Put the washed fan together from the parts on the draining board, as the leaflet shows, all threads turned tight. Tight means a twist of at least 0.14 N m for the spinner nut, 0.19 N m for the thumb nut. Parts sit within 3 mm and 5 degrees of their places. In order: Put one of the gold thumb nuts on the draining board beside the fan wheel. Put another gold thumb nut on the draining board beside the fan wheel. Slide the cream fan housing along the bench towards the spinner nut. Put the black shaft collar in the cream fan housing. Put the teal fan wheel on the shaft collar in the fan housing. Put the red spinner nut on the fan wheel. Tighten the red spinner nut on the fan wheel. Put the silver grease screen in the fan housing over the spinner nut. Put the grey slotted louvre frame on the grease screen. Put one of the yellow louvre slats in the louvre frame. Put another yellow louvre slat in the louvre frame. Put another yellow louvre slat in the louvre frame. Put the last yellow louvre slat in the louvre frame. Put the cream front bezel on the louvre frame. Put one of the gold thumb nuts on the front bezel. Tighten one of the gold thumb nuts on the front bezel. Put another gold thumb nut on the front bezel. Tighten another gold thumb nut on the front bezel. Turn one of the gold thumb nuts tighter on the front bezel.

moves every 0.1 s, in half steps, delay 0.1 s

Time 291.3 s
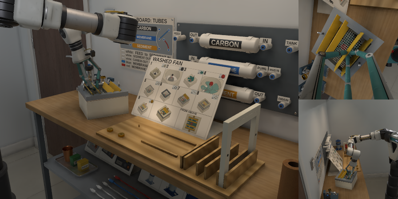C519 R433599585529595511417531453000t500489698i504501699m495501699e475523515

hold
hold
Rt500504499i491496497m509497497
Rt500501500i497499499m503499499
Rt500499500i501500500m499500500
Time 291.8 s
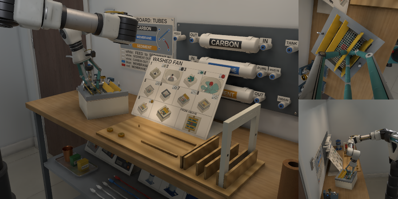C519 R434600585530595511417531453001t500489699i504501700m495500699e475524515

Rt500499500i501500500m499501500
Rt500498500i501501500m499501500
Rt500498500i502501500m498501500
Rt500494500i506503500m494504500
Rt500493500i510506499m491507499
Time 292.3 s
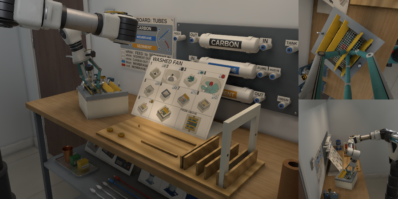C519 R434600585529595511417531453006t500486699i506503700m493502700e475524515

Rt500496501m493506500
Rt500500501
Rt500502500
hold
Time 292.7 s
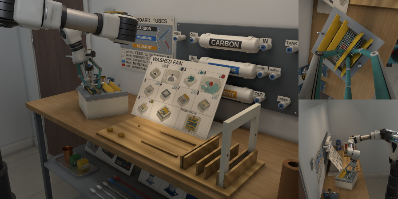C519 R434600585529595511417531453024t500480700i516509699m485508699e475524515

Rt500501500
hold
R496496498
R492490497
R490484495
R486476495
R484470494
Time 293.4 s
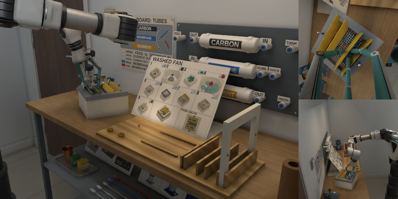C519 R433599585529595511417531453023t500482700i516509699m485508700e475523515

R486466495
R490466497
R494474497
hold
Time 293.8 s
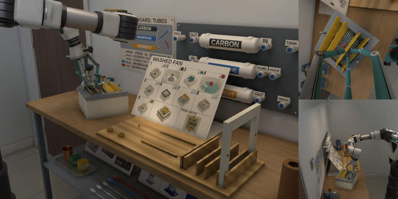C519 R432595584529595511417531453023t500482700i516509699m485508700e475522516

hold
hold
hold
R505488492
R516480479502504500500t500497500i502502500m497502500
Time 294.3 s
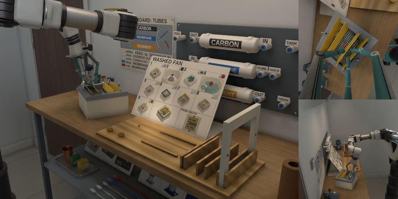C519 R431592584529595511417531453023t500482700i516509699m485508700e475521516

R543468454504512502500t500493500i506504500m494504500
R572464425504520504500t500494500
R598462397505526509500e565466350
R614464378507530509500
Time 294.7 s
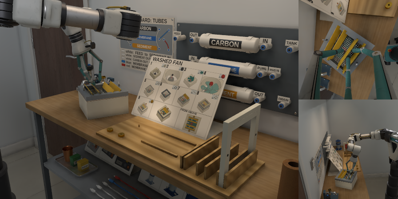C519 R437588578529595511415531458035t500476700i521512699m480512700e480519508

R623466367507534511500
R624466363507536511500
R624468363507536513500
R624468363507538513500
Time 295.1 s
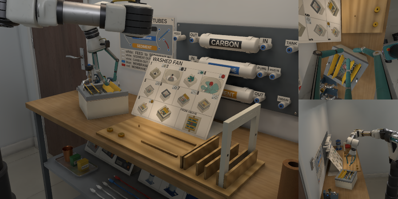C519 R458583557525596510407527476037t500475700i522513699m479512700e489512476

R624468363505538513500
R624468363505538513500
R624470363505538513500
R624470361507538513500e431450341
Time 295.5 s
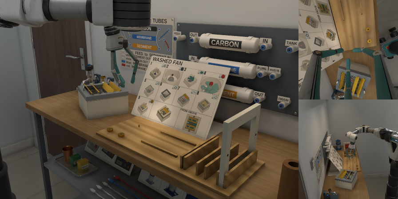C519 R479578534519598509402520498037t500475700i522513699m479512700e486504442

R626470361507538513500e427460360
R626470363507538513500
R626472363505538513500
R626474363503538512500
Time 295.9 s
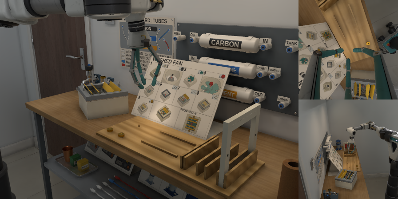C519 R500574511514599509403511520037t500475700i522513699m479512700e475496417

R626472363503536510500e457490446
R628472364503534508500
R626472363503532506500
R624474363502532504500
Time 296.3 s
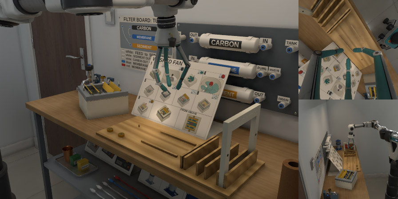C519 R519570491509599509408505538037t500475700i522513699m479512700e467493406

R624474363502530502500e500502500
R622474363502530500500e509510509
R620474363502528500500
R615478366500526500500
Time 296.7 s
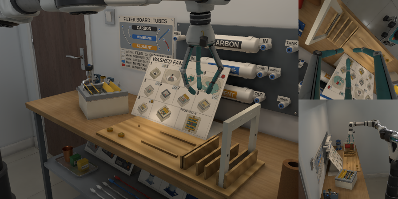C519 R543566465507599510417500556037t500475700i522513699m479512700e465493405

R599488387500522498500
R577502413498516498500
R549514446498510498500
R525518474498506498500
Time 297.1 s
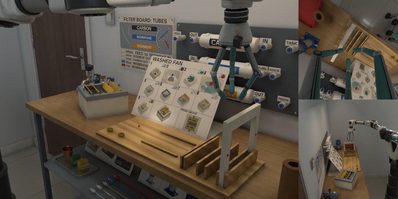C519 R560564446507599510425499566037t500475700i522513699m479512700e469494409

R509512491
hold
hold
R496498502
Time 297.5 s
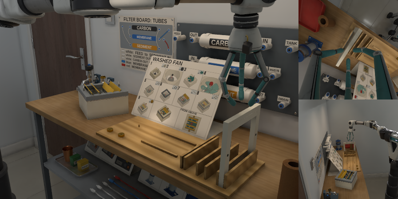C519 R565567441508599509427500568037t500475700i522513699m479512700e471494411

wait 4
R496498504
hold
hold
hold
R496506502
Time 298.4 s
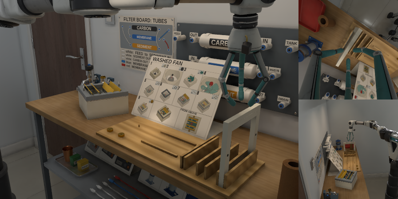C519 R565567441508599509427500569037t500475700i522513699m479512700e471494411

R494514501
R494526501
R496532502500502498500
R498536502
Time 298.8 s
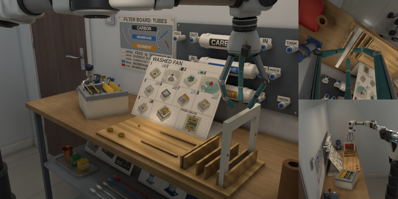C519 R565568441508599509427500568037t500475700i522513699m479512700e471495411

R498534504e513518513
R498528504e515522515
R498520504e513516515
R498512502e513510515
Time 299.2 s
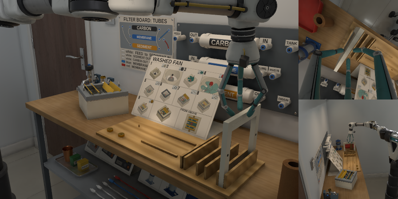C519 R565575442509599509428500569037t500475700i522513699m479512700e471496411

Re511510513
hold
Rt500503500i498499500m503499500
Rt500506500i496498500m504497500
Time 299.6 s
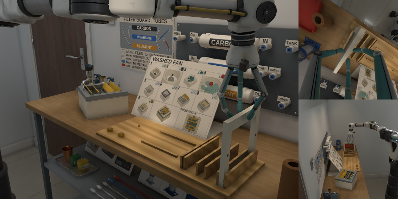C519 R565577442509599509428500569037t500475700i522513699m479512700e471497411

Rm504497500
Rt500506500i496498500m504497500
Rt500505500i496498500m505498500
Rt500506500i497498500m505498500
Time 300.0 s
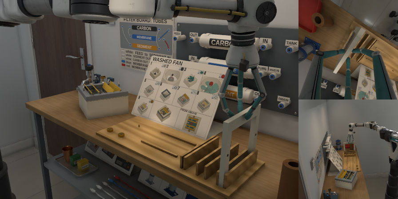C519 R565577442509599509428500569026t500482700i518510699m483509700e471497411

Rt500500499i497498501m505497500
Ri501500500m505496499
Ri501500500m505496500
Rm505496499
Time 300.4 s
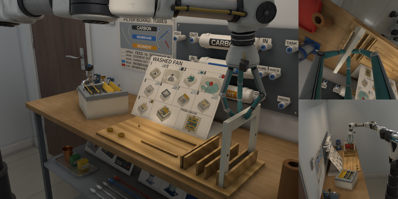C519 R565577442509599509428500569020t500482699i515509700m488508700e471497411

Rt500507498i490494497m509494496
Rt500523491i471483487m525484486
Rt500536484i458476476m539475475
Rt500539481i464475477m536473475
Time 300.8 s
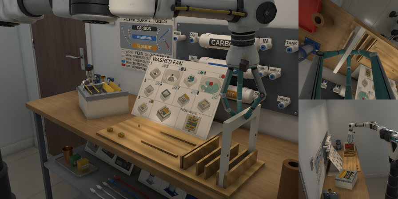C519 R565577442509599509428500569009t500483699i507506697m496506697e471497411

Ri467474479m535472476
Rm535470476
Rt500536484i468473479m534470476
Rm534469476
Ri469472479m533469476
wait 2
R496490502t500537483i470472479m532468476
R496482502
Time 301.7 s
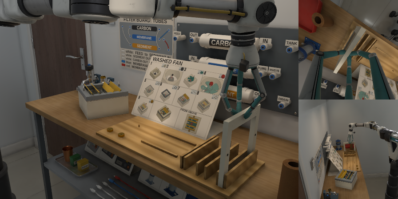C519 R565577442509599509428500569007t500485698i505506696m497506697e471497411

R496464502
R494446501i471472480m530468477
R492426503500498500500
R487414509498494498500
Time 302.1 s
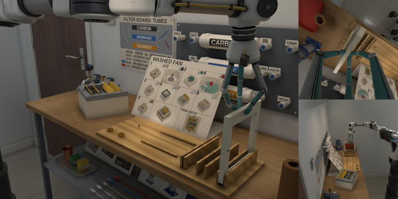C519 R565573442509599509428501569006t500484698i505505696m497505697e471496411

R474420522493488491500i473472481m529468477
R460434536487480485500
R443454549482470476500
R430468562479462470500i474473482m528467478e452482451
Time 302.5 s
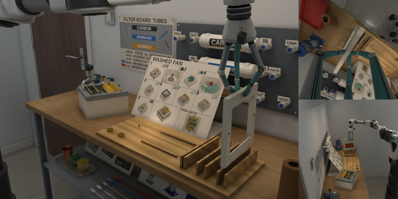C519 R562560444513599506424506565006t500484698i505505696m497505697e468493408

R419478569479456466500e450484451
R412484574481452464500e446488451
R410488576484450462500t500539482i475473482m526466478
R408492576486450462500
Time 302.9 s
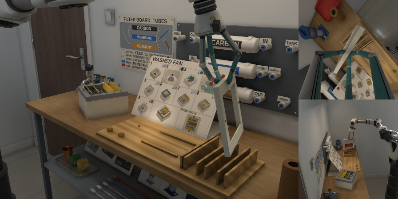C519 R553556453528596499415525547006t500483698i505504696m497505697e459489399

R406494575490448461500i476473483m525466479
R407496573494448461500e442500458
R407498573495446463500e440506456
R409500572499444464500i477473484m524466479e440514460
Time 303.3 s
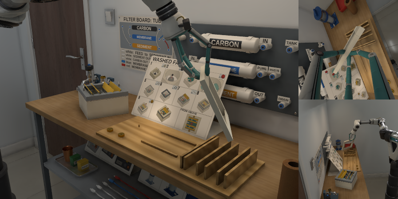C519 R538555467552585505415551515006t500483698i505504696m497504697e449486391

R409500574501444466500e438514460
R409500574505442468500i478472484e435518462
R407498573507442471500
R409498574509440471500
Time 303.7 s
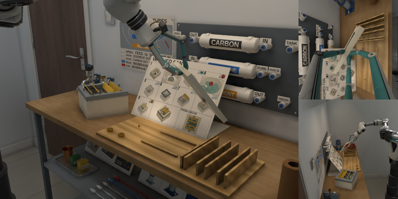C519 R524554480564573523427567488006t500483698i505504696m497504697e438488384

R409496574513440473500i479472484m523466480
R410494576514440475500
R412492578516440477500
R416492580516440479500t500541481i480471484m522467480
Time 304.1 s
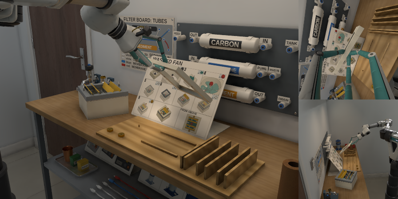C519 R509553494562561549446579470006t500482698i506503696m497504697e428490379

R418494580518440482500
R422496583520440482500
R425500585522440484500m522468481
R427506591524440484500e612394591
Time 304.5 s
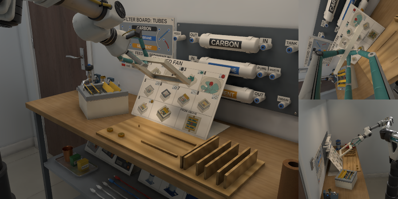C519 R494551509547549574467587463006t500482698i506502696m498503697e427480381

R424516597525440488500e622454588
R426524599529438491500e625514576
R428534600531440493500e633550579
R432546602531440493500e636578588
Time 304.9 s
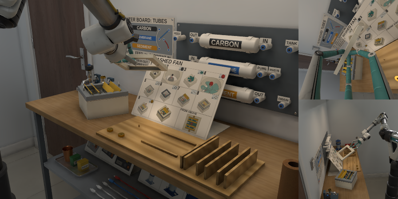C519 R481553525521535591487594467006t500482698i506502696m498503697e445469394

R435558608531442495500e637600600
R439570611532442497500e633620617
R441580613532442501500e622634630
R445588611532444503500
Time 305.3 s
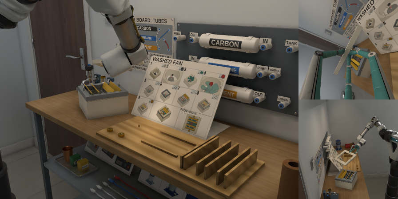C519 R468561543489517598499598483006t500482698i506502696m498503697e468484410

R447592609530448505500
R452592602527452507500
R460586581522462506500
R470574557516474506500
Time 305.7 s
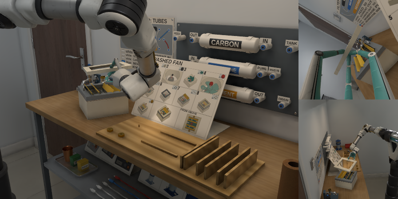C519 R458575561458499591499600500006t500482698i506502696m498503696e484508436

R481552530510486503500t500542480i480472485m521468482
R489532513
hold
hold
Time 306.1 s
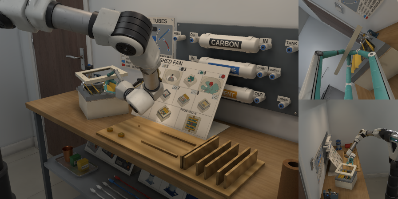C519 R454585568447491585496600507006t500482698i506502696m498503697e486521450

hold
R496498500
hold
hold
hold
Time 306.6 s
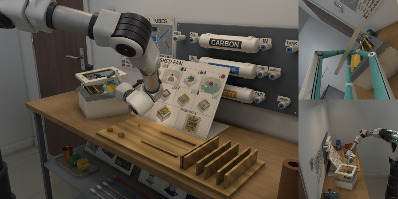C519 R453586569448492585496600507006t500482698i506502696m498503696e486522451

hold
R498496496
hold
hold
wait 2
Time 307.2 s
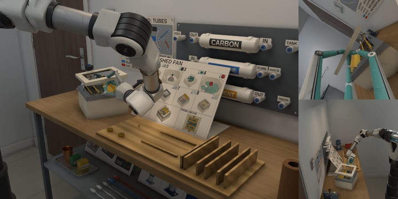C519 R454586568448492585496600507006t500482698i506502696m498503696e486521450

R496502500500502502500t500543480m520468483
R494510499500504504500
R492520499497506508500
R490526499497508512500
R492528499497508512500
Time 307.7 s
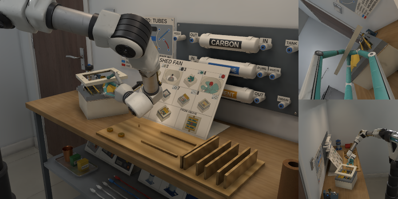C519 R453588568449491586494600507006t500482698i506502696m498503697e486523451

R492526499
R494520499500504504500
R496514500
hold
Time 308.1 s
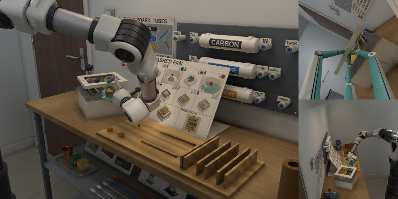C519 R453593568453490588489599505006t500482698i506502696m498503697e486526453

hold
R496498498
hold
hold
R496498500
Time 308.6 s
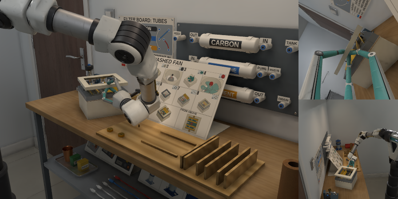C519 R453594568453490588489599505006t500482698i506502696m498503697e486527453

R496500500500498502500t500543479
R496504500
R496506500
R496506500500498500500
R496504498498498498500
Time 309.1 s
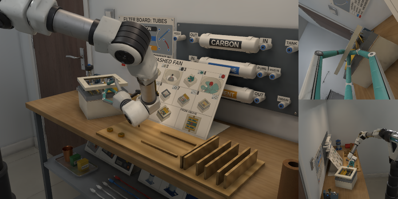C519 R453595568453490588488599505006t500482698i506502696m498503697e485528454

R498500498496500496500
R498498498494500495500
R498496500494500495500
R496496500494500497500
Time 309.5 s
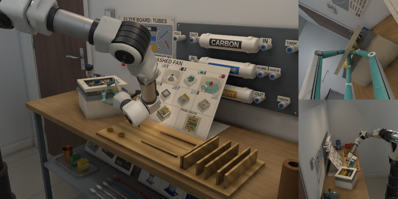C519 R453596568452493587490599503006t500482698i506502696m498503697e486527453

R496496500494500497500t500544478m519469483
R498498498494500497500
R496496498494500497500
R496496500494500497500
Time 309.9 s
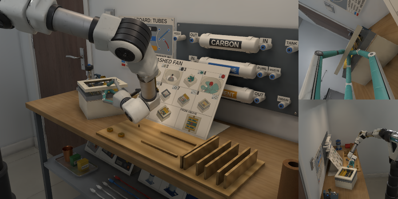C519 R453596568452497588491600499006t500482698i506502696m498503697e486525452

hold
hold
hold
hold
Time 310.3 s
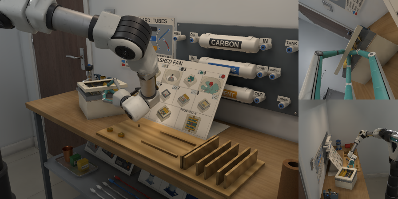C519 R453596568452500588492600496006t500482698i506502696m498503697e486524451

Rt500523491i488488494m512487493
Rt500500499i500500501m500500501
R498498500t500499500i501500500m499500500
Rt500499500i501500500m499500500
Rm499500499
R496498500
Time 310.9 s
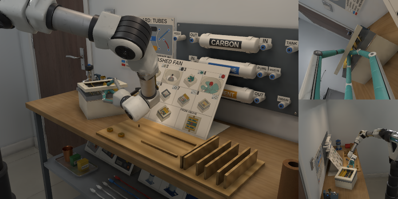C519 R453596568452500588492600496011t500479698i508504697m496505697e486524451

hold
Ri501499500
R498500498m500499500
R499500494t500502499
R501502490
R503502488i501500499
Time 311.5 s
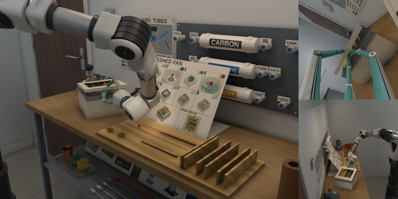C519 R453597568452499588492600496012t500479698i508504697m496505697e486524451

R505504488
R505504488i500499499m501498500
R503504488t500502500
R503504486
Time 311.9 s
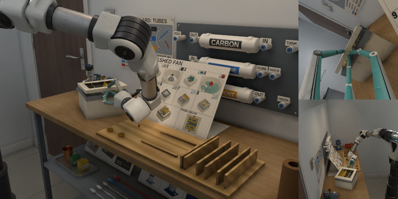C519 R454598566452500588492600496012t500479698i509504696m496505697e486524451

R504504484i499499500
R506504482
R506502482
R506502482i504503502m495502501
